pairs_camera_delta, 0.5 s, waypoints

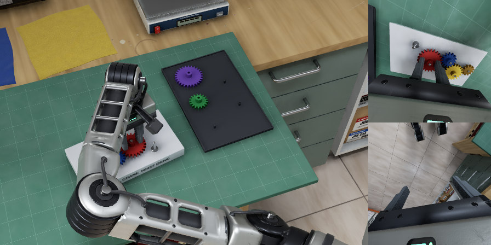R 556 13 1004, 0 60 80, -87 -39 30, 110. L -118 40 1263, 0 60 80, -85 42 -32, 27. Base. Camera 1088, 0 -60 -80

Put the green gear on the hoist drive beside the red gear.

R: position x=+0 y=+1 z=+0 rotation rx=+0.1 ry=+0.1 rz=-0.1 | L: position x=+31 y=-46 z=-12 rotation rx=+0.1 ry=-0.3 rz=-0.4 grip=+12 | base forward=+0 left=+0 turn_left=+0.0
